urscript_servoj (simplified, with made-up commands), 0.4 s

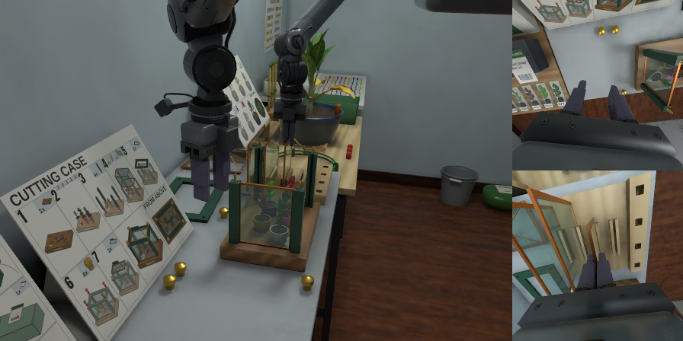R joints 69 56 -115 99 -49 -17 40, 371 -336 135, 0 0 -100, -100 1 0, 7. L joints 88 52 -118 108 -62 -10 -56, 410 287 247, 0 0 -100, -35 -94 0, 42. Torso joints 658. Base. Camera 182 961 571, 20 -90 -38, -97 -23 3
right: servoj([1.2021, 0.9714, -2.0060, 1.7201, -0.8528, -0.3030, 0.6904])
right: rq_move(236)
left: servoj([1.5291, 0.8989, -2.0622, 1.8872, -1.0764, -0.1772, -0.9795])
left: rq_move(140)
set_torso([0.658])
set_base([0.000, 0.000, 0.0000])

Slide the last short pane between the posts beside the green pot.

right: servoj([1.2109, 0.9790, -2.0023, 1.7322, -0.8647, -0.3031, 0.6950])
right: rq_move(255)
